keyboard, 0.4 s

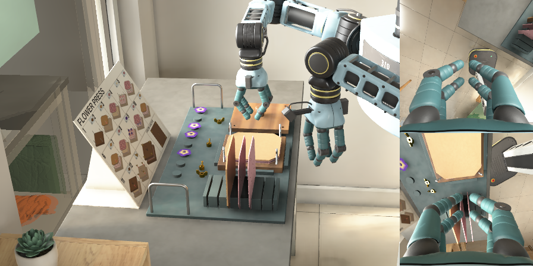R 107 817 1648, 3 100 -4, 96 -4 -28, 11, tips 19 -14 131, 19 13 131, -19 13 131, -19 -14 131. L 223 712 1216, 0 100 0, -27 0 96, 8, tips 19 12 131, 19 -12 131, -19 -12 131, -19 12 131. Base. Camera 1028, -2 47 88, 100 5 0

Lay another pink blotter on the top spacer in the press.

R> a11 f9 s88 q1 j1 L> s1
